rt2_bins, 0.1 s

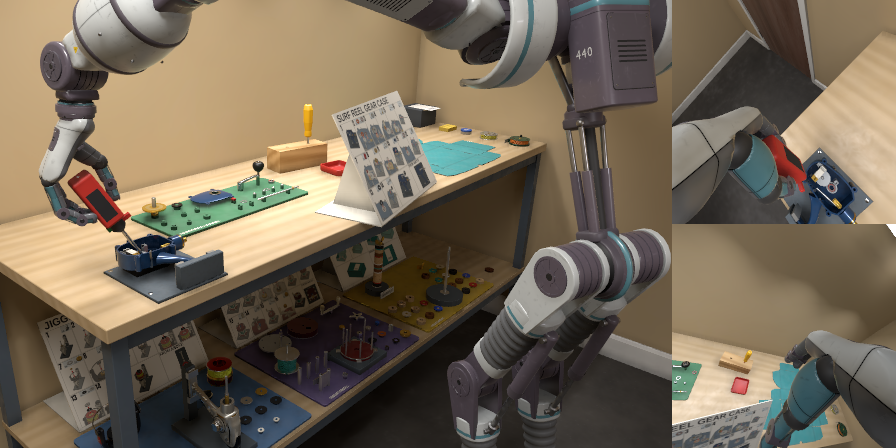R 597 69 567, 0 0 -100, 100 0 0, 119, tips 21 -14 152, 30 130 154, 6 130 155. L 256 893 175, 7 -52 -85, 19 -83 52, 36, tips 20 -29 153, 29 -84 154, 5 -86 154. Base. Camera -923 989 584, 83 -42 -37, -44 -90 3

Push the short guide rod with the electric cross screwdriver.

0 128 128 128 128 128 128 0 128 128 128 128 128 128 128 128 128 128 128 126 127 128 128 210 128 128 128 128 128 128 128 128 128 128 128 128
